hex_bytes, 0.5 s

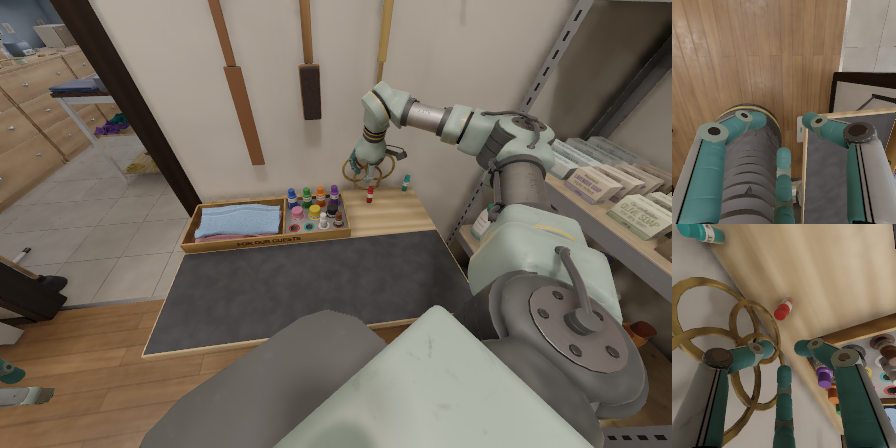R 94 409 626, -4 96 29, -80 14 -59, 28, tips 0 -23 146, 19 11 147, -18 11 146. L -457 399 41, -11 98 14, -58 -18 79, 48, tips 0 32 147, 27 -16 147, -28 -16 147. Base. Head -36 46. Camera 545, 0 72 69, 100 0 0

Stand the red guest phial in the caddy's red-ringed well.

8AB74A9838117E17FECD980080E8118038007FE7F68007F7800800800800800800A98800800800800800800800800800800800800800800
